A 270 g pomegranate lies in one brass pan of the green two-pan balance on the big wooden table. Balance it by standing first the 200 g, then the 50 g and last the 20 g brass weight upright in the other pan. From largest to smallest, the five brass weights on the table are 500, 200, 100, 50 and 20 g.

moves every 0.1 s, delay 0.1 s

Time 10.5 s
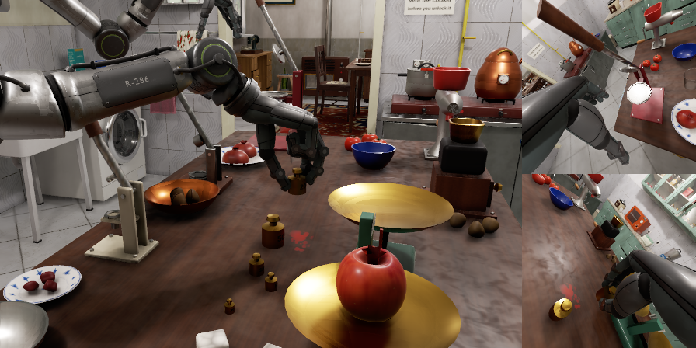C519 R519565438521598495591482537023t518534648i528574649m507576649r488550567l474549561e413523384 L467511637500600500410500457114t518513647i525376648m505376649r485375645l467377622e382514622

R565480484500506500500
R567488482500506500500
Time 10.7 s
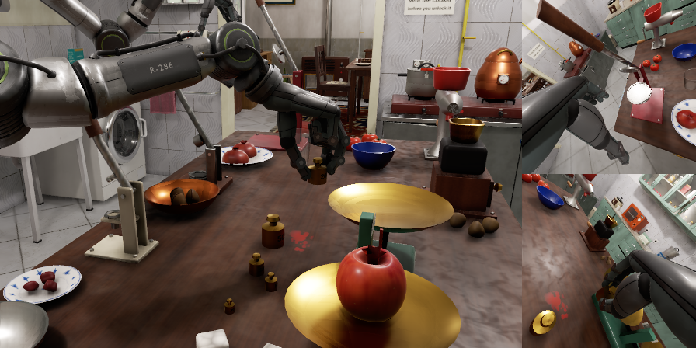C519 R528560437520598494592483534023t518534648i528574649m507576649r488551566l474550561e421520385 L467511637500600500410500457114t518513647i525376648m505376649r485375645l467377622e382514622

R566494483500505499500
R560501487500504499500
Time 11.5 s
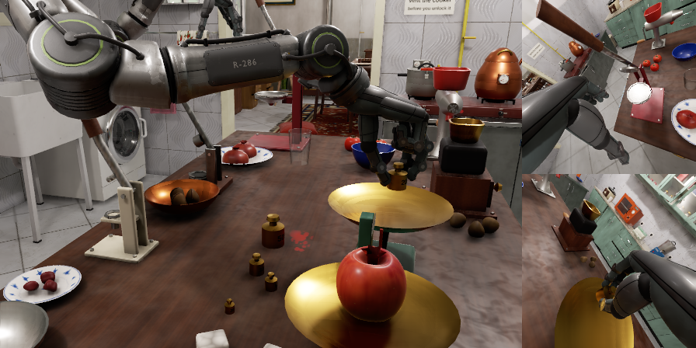C519 R559562431519598494594483528023t518534648i528574649m507576649r488551566l474550561e442515399 L467511637500600500410500457114t518513647i525376648m505376649r485375645l467377622e381514622

hold
hold
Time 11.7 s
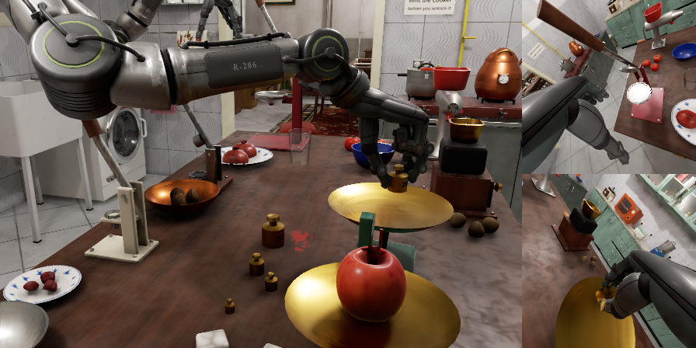C519 R559563431520598493594483528023t518534648i528574649m507576649r488551566l474550561e442515400 L467511637500600500410500457114t518513647i525376648m505376649r485375645l467377622e381514622

R498503501
R498507501
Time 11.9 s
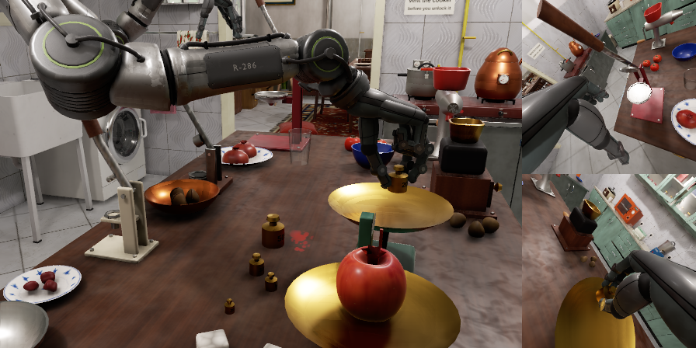C519 R559563431520598493594483528023t518534648i528574649m507576649r488551566l474550561e442515400 L467511637500600500410500457114t518513647i525376648m505376649r485375645l467377622e381514622

R498510500
R498511500
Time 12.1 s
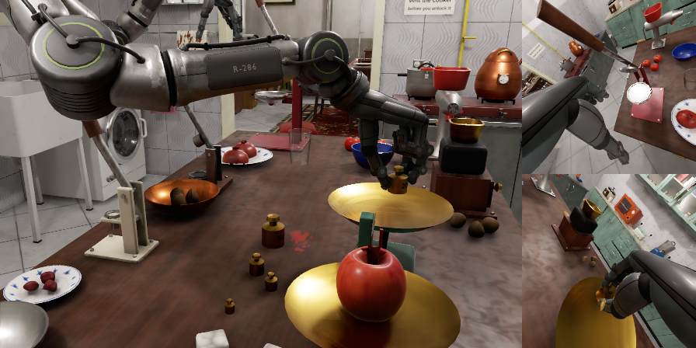C519 R559564432520598493594483528023t518534648i528574649m507576649r488551566l474550561e442516400 L467511637500600500410500457114t518513647i525376648m505376649r485375645l467377622e381514622

R498509500t503519495
R498508501t502514496i499493498m500494498
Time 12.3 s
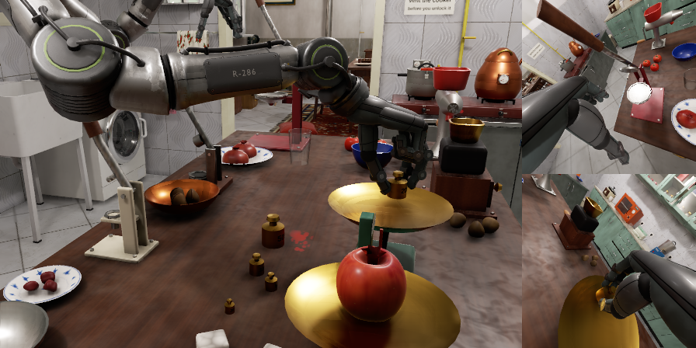C519 R559566431520598493594483528023t518534648i528574649m507576649r488551566l474550561e442516401 L467511637500600500410500457114t518513647i525376648m505376649r485375645l467377622e381514622

R499505500t501505499i500497499m500498499
R499503501t499500500i500501500m500501500
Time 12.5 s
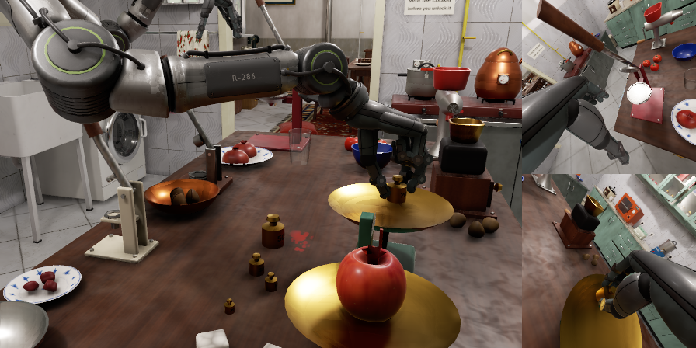C519 R559568431520598493594483528023t518534648i528574649m507576649r488551566l474550561e442517402 L467511637500600500410500457114t518513647i525376648m505376649r485375645l467377622e381514622

Rt499500500
R498501501t500499500m500501500
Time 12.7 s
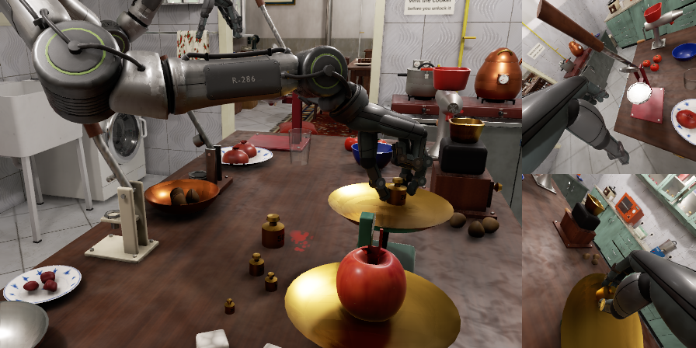C519 R559569431520598493594483528025t518533648i529574650m507577649r488551566l474550561e442517402 L467511637500600500410500457114t518513647i525376648m505376649r485375645l467377622e381514622

Ri500501500m500501500
R498499500t500497500i500503500m500503500
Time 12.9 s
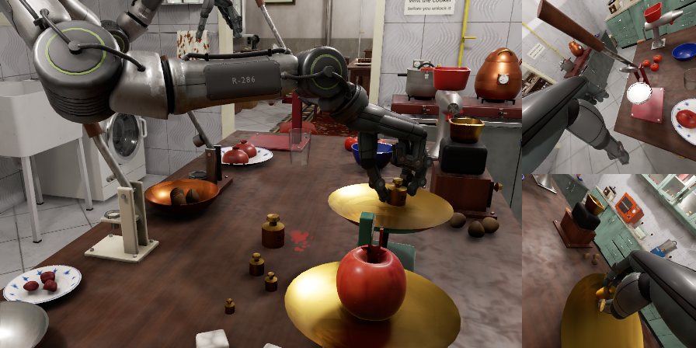C519 R559569432520598493594483528027t518532649i528575650m507578649r488551566l474550561e442517402 L467511637500600500410500457114t518513647i525376648m505376649r485375645l467377622e381514622

Rt500494499i500509499m500506499r500498503l501499502
Rt500492500i500510500m500509500r500499504l501497504
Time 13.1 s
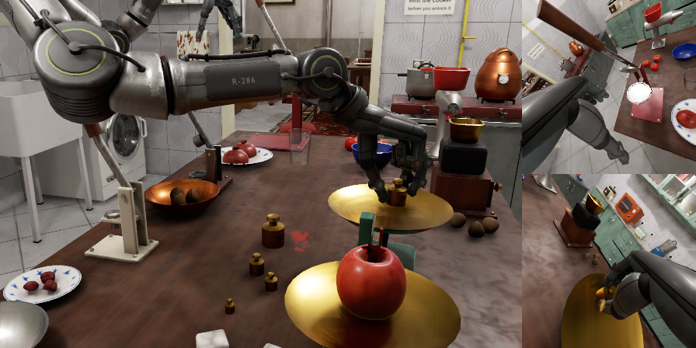C519 R559569432520598493594483528029t518531649i528576650m507579649r488551566l474550561e442517402 L467511637500600500410500457114t518513647i525376648m505376649r485375645l467377622e381514622

Rt500495500i500508500m500506500r501496506l501496505
Rt500498500r500499507l500499506
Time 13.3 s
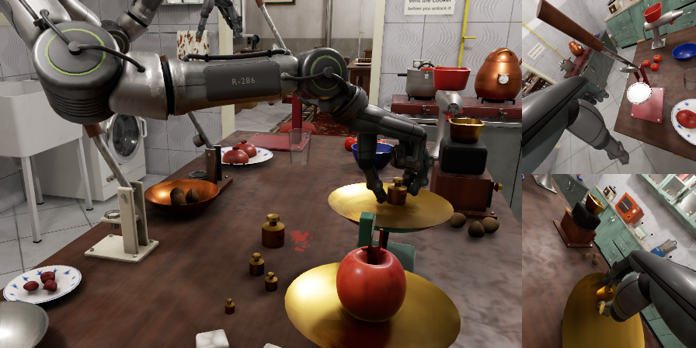C519 R559569431520598493594483528039t518526648i528583649m507584649r488550569l474548563e442517402 L467511637500600500410500457114t518513647i525376648m505376649r485375645l467377622e381514622

R499494501i500501500r500500505l500500504
R499486500t500501500r500501504l500501503
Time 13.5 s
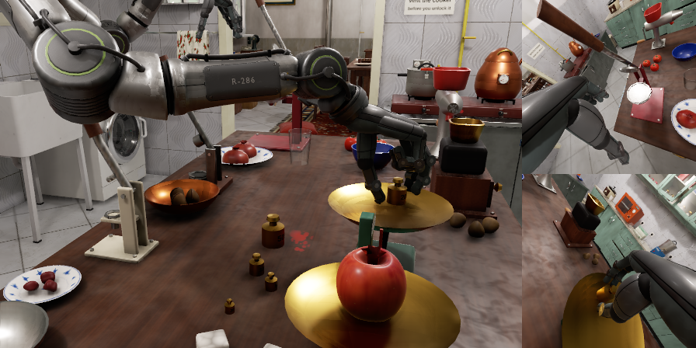C519 R559569431520598493594483528044t518524648i528586649m507586649r488548572l474546565e442517402 L467511637500600500410500457114t518513647i525376648m505376649r485375645l467377622e381514622

R498477500l501500502
R497470500r500500502l501500502
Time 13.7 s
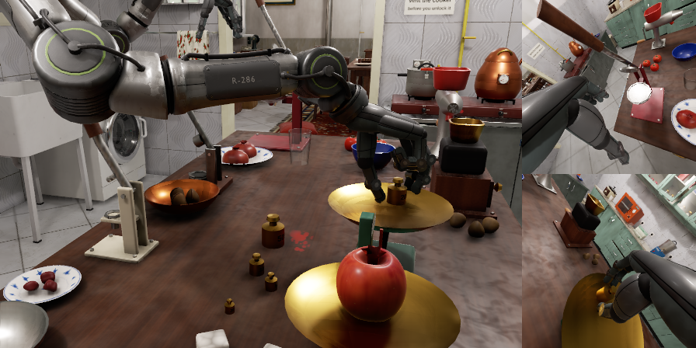C519 R559568431520598493594483528044t518525648i528587649m507586649r488549576l474547569e442517402 L467511637500600500410500457114t518513647i525376648m505376649r485375645l467377622e381514622

R497467497500501500500t500504500i500496500m500496500r500499502
R499465491t500504499i500498499m500498499
